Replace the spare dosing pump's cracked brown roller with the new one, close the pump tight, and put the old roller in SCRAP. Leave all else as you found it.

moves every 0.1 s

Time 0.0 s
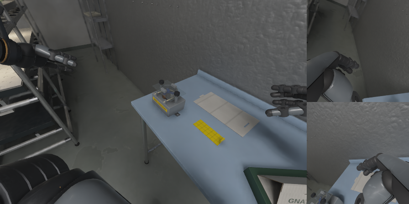C542 R572552311433547558567505574096t517487622i529606624m506607625r482607621e612580196 L424547358579551533552472419096t517513622i529394623m506393625r482393621e379572255 E532542

hold
E490499
E466498
E433496
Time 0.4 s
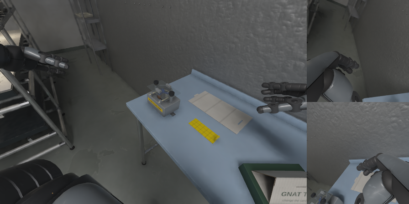C541 R565552317429547552561505579096t517487622i529606624m506607625r482607621e614580205 L414547352576551539558472424096t517513622i529394624m506393625r482393621e377572246 E528542

E401494
E381492
E376492
E388493
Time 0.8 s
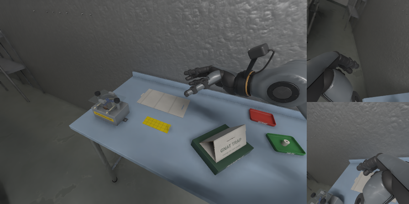C540 R523553339413547517522505597096t517487622i529606624m506607625r482607621e614581258 L371548307553551568585472455096t517513622i529394624m506393625r482393621e382573195 E503540

E416494
E451497
hold
hold
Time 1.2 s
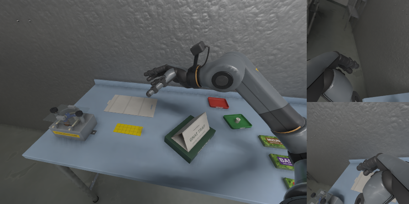C539 R491553343412547492494505600096t517487622i529606624m506607625r482607621e602581291 L355548269531551580594472481096t517513622i529394623m506393625r482393621e397573165 E486539

hold
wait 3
R500499500 L500499500
R500493500e500493500 L500493500e500493500
R500485500e500485500 L500485500e500485500
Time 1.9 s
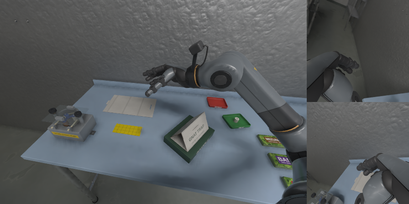C539 R490553342412547491493505600096t517487622i529606624m506607625r482607621e602580292 L354548268531551580594472482096t517513622i529394624m506393625r482393621e398572164 E486539

R500479500e500479500 L500479500e500479500
R500477500e500478500 L500477500e500478500
R500479500e500479499 L500479500e501479500
R500485500e501484499 L500485500e501484499
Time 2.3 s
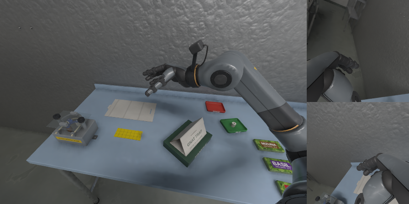C539 R490553343412547491493505600096t517487622i529606624m506607625r482607621e601581292 L354548268531551580594472482096t517513622i529394624m506393625r482393621e397573164 E486539

Re501493499
hold
hold
R500499500 L500499500
hold
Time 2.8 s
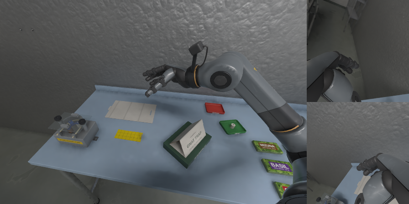C539 R490553342412547491493505600096t517487622i529606624m506607625r482607621e602581291 L354548268531551580594472482096t517513622i529394624m506393625r482393621e398573164 E486539

hold
Lm500507500r500502500
Lm500533495r502520501
Lm500556474r504551488
Li500501500m500553458r505563459
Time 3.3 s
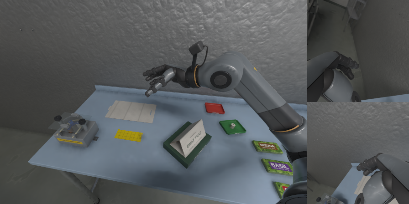C539 R490553342412547491493505600096t517487622i529606624m506607625r482607621e602581292 L354548268531551580594472482093t517513622i529394624m506413623r483404622e398573164 E486539

Lm500531460r503546449
Lm500510476
Lm500503491
Lm500501494r500501494
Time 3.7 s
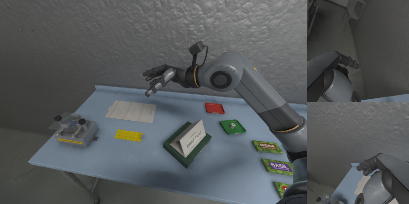C539 R490553342412547491493505600096t517487622i529606624m506607625r482607621e602581292 L354548268531551580594472482071t517513622i529395624m506456579r487461571e398573164 E486539

Lm500500496r500499496
Rm500493500r500499500
Rm500467495r502480501 Lr500499498
Rm500444474r504448488
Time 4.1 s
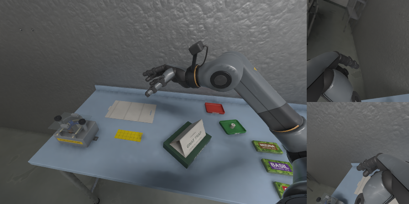C539 R490553342412547491493505600096t517487622i529606624m506603625r482606621e602581292 L354548268531551580594472482071t517513622i529395624m506456575r487460567e398573164 E486539

Ri500499500m500447458r505437459
Rm500469460r503455448
Rm500490476r501483458
Rm500497491r500498481
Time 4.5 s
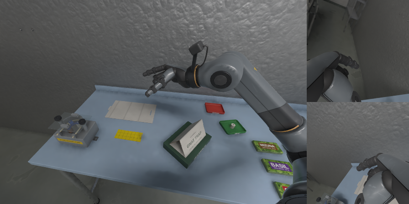C539 R490553342412547491493505600071t517487622i529605624m506544581r487540573e602581292 L354548268531551580594472482071t517513622i529395624m506456575r487460567e398573164 E486539

Rm500499494r500500493
R502501500t500502501i499492502m500500496r500500498 L500501501t500497501i499508502
R509504501500502499500t500508502i499487502 L501506505501503500500t500492502i499513502e497512507
R518508502499504498500t500511502i499484501 L503512512503507501500t500489502i499516501e495524514
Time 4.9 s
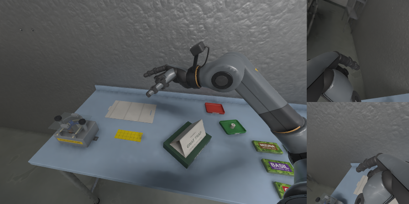C539 R492554343412547492494505600065t517490623i528598625m506544575r487540567e603581290 L355549269532551580594472480065t517510623i528402625m506456575r487460567e397575165 E486539

R531513504498506496500t500511501i499489500 L507519522505511502500t500490501i499512500e496527516
R542518505497508494500t500512500i499490500 L511525530506515503500t500488500i499510500e497524515
R547520505497509494500t500510500i499489500 L515524536507517503500t500490500i499511500
R548521506497509494500t500511500i499489500e510511464 L518522539507517503500t500490500i499511500
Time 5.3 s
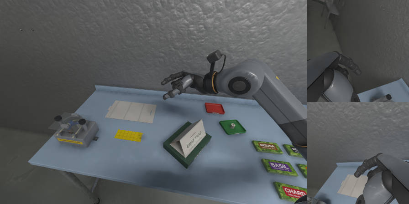C539 R509561345415553501506508599043t517504624i527583625m506544575r487540567e609583276 L360559281547545576588478458043t517496624i527417625m506456575r487460567e395586172 E486539

R547521506497509494500t500511500i499489500e507511466 L520521541506517502500t500489500i499511500
R547521506497509493500t500510500e506509468 L522520542504517502500t500490500i500505500
R547521506497509493500t500509500i500494500 L522519543503517502500t500492500i500505500
R548521506497509493500t500508500i500495500 L522517544502517502500t500492500
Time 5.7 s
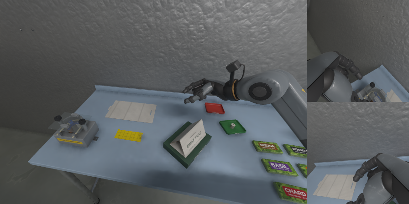C539 R530570348421561509520511597026t517516624i526572625m506544575r487540567e611587262 L370568299564542564575484436027t517485624i526426625m506456575r487460567e389591183 E486539

R548521506497509494500t500504500i500498500 L520516544500517503500t500500499i500507499
R547521506497509494500t500508498i499488497m500500499r500500499 L519513544499517505500t501485497i499518495m500500497r500500498
R547521506497509493500t500501500i500499500m500500499r500500499 L520509543500516507500t500498500i500499500m500500499r500500499
R547521506497509493500t500504499i500496499 L523506540500515509500t500490499i499505499
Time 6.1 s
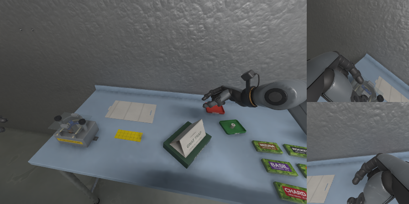C539 R551580351429569517535513593014t517523623i525564624m506544574r487540566e612589250 L379574318575548546557489418011t518475623i525439623m506456573r487460566e379589199 E486539

R547521506497510494500t500500501i501505501m500500501r500500501 L529504536500515510500t499504501i501490502m500500502r500500501
R547520506497510494500m500500501r500500501 L535504533499514511500
R547521506498509493500 L540506529498514511500m500500501
R546521506498509493500e499501490 L542507525497513511500t500502500e492489535
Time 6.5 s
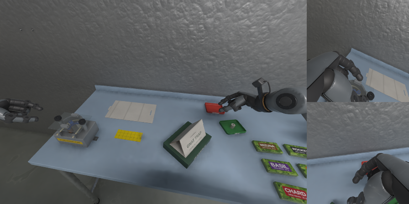C539 R572589354439576523549513586016t517523624i525568625m506544575r487540567e612589243 L394577332575560528538495408019t517478623i526430625m506456575r487460567e372584215 E486539

R547521506497509494500 L542508521496512512500
R546520506497509494500 L541509517495512512500
R546521506497509493500 L539509513495511513500
R546521506497510493500 L535509510496509513500
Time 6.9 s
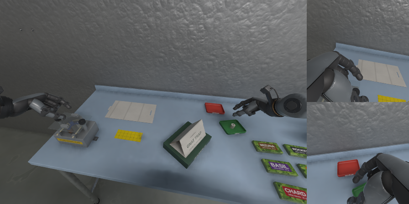C539 R593599357450582527561511578017t517523624i525569625m506544575r487540567e612588240 L412582339566575509521494402019t517479623i526429625m506456575r487460567e370579230 E486539

R544524506497509494500 L526508507496507511500
R539529507498508494500e499503501 L517506504497504508500
R529537508498507495500e496508503 L508503502499502504500
R517542508499506496500
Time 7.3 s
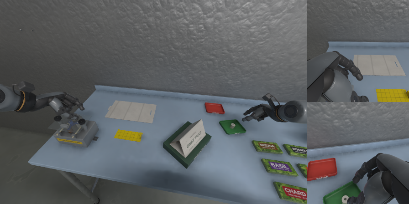C539 R610612360460587530571509570017t517523624i525569625m506544575r487540567e611589241 L420585341556583501514492401019t517479623i526429625m506456575r487460567e370575237 E486539

R506536507 L499500500500500500500
R499525504500501499500
R498512502
hold
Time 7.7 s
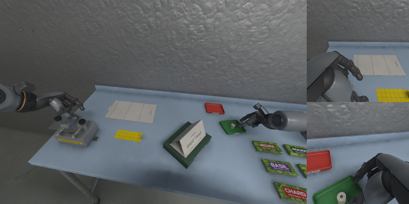C539 R612624362462588530573508568017t517523624i525569625m506544575r487540567e610591242 L420585341556583501514492401019t517479623i526429625m506456575r487460567e370575238 E486539

hold
hold
hold
R494504501
R489509502
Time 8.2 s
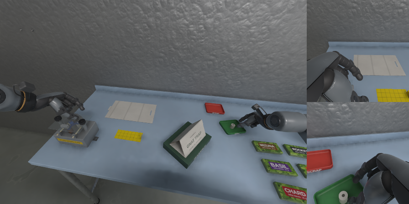C539 R610625363463588531573508568017t517523624i525569625m506544575r487540567e610592242 L420585341556583501514492401019t517479623i526429625m506456575r487460567e370575238 E486539

R488512503500501500500
R488514504t500504500i500498500
R491513504t500507500i500496500
R494511503i500495500
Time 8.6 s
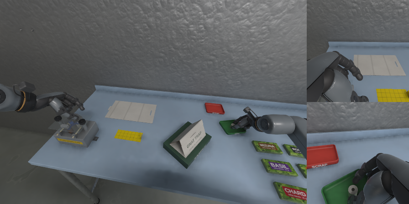C539 R606631364463588531574508567011t517528624i525566625m506544575r487540567e609594243 L420585341556583501514492401019t517479623i526429625m506456575r487460567e370575238 E486539

Rt500506500i500495500
R499502500i500495500
Rt500504499i500497499m500500499r500500499
Rt500509497i499492497m500500497r500500497
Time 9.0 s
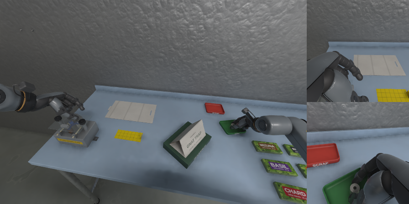C539 R605632365463588531574508567006t517531624i525563625m506544575r487540567e609594243 L420585341556583501514492401019t517479623i526429625m506456575r487460567e370575238 E486539

Rt501513496i499489496
Rm500500497r500500497
R501498500t502512496i499488496m500500497r500500497
R501489500m500500497r500500497e501499501
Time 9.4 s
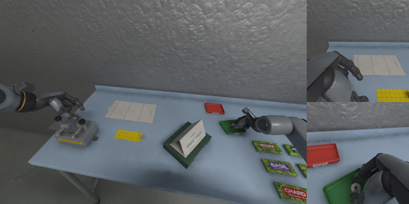C539 R605631365463588531574508567004t516533623i525562624m506544571r487540563e609594243 L420585341556583501514492401019t517479623i526429625m506456575r487460567e370575238 E486539

R499477500t503511497m500500497r500500497e503496502
R493463501500498499500m500500497r500500497e506490505
R487453502500497499500e508486508
R473455503500494500500m500500497r500501497
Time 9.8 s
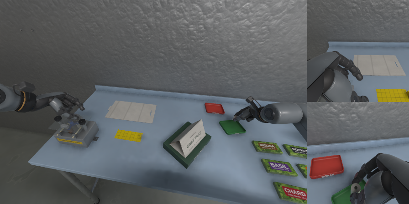C539 R601614365463588530572507569004t516533623i525562624m506544567r487540559e611590245 L420585341556583501514492401019t517479623i526429625m506456575r487460567e370575238 E486539

R461464503500491501500
R452476505500490501500m500500497 L500500500
R447485505499489500500t504512497r500501499e501497521
R446489505500488500500
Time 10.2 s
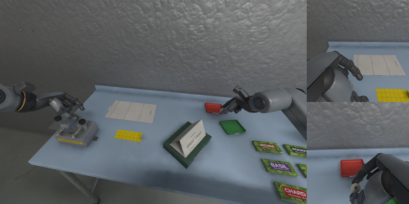C539 R579604367458588523560507580004t516533623i525562624m506544564r487542557e613587253 L420585341556583501514492401019t517479623i526429625m506456575r487460567e370575238 E486539

R446489505500488500500
R446490504500488501500
R445489504500487501500
R445490505500488500500e493497533
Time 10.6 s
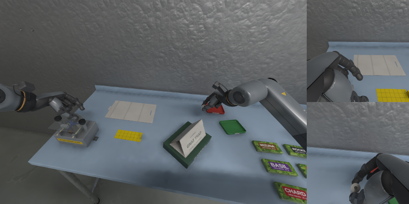C539 R555600368455588515544507590004t517533623i525562624m506544564r487542557e612584265 L420585341556583501514492401019t517479623i526429625m506456575r487460567e370575238 E486539

R445490505500488501500e489500535
R445489505500488501500e488499535
R445489505500488501500e485499537
R445489504500488501500e481501537
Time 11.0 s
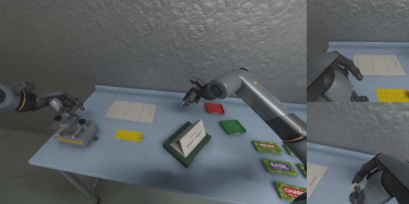C539 R531595370453588506527508596004t517533623i525562624m506544564r487542557e607583281 L420585341556583501514492401019t517479623i526429625m506456575r487460567e370575238 E486539

R445490504500488501500e476503537
R445490505500488500500e473503537
R445490505501488500500e469503536
R445490504501488501500e466502534
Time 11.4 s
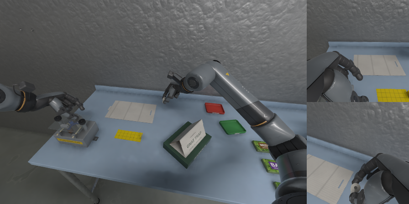C539 R507591372453588497509508599004t517533623i525562624m506544564r487542557e595584297 L420585341556583501514492401019t517479623i526429625m506456575r487460567e370575238 E486539

R448490504500489501500e466500531
R459492503500491501500e472499523
R472495502500494500500e480499515
R486497501500497500500
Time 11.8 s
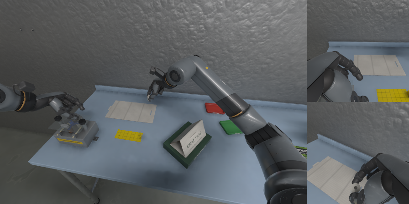C539 R490588373453588491497508600004t517533623i525562624m506544564r487542557e583584308 L420585341556583501514492401019t517479623i526429625m506456575r487460567e370575238 E486539

hold
R501500500501500501500
R501500500
hold
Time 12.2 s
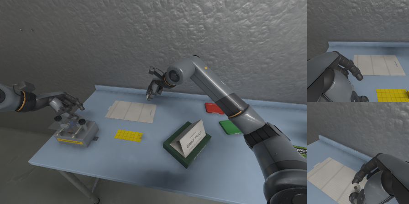C539 R490588373453588492496507600004t517533623i525562624m506544564r487542557e582584309 L420585341556583501514492401019t517479623i526429625m506456575r487460567e370575238 E486539

hold
B500500504
B500500510
B500500518
B500500525
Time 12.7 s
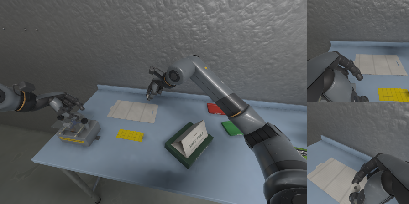C539 R490588373453588492496507600004t517533623i525562624m506544564r487542557e581584309 L420585341556583501514492401019t517479623i526429625m506456575r487460567e369575236 E486539

R498500499 L498500499 B500500532
B500500538
B500500544
B500500549
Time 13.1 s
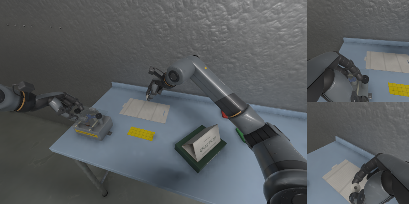C539 R490588373453588492496507600004t517533623i525562624m506544564r487542557e582584309 L420585341556583501514492401019t517479623i526429625m506456575r487460567e370575237 E486539

B500500555
R499499500 L499500499 B500500560
L499500499500499500500 B500500565
R499500499 B500500569
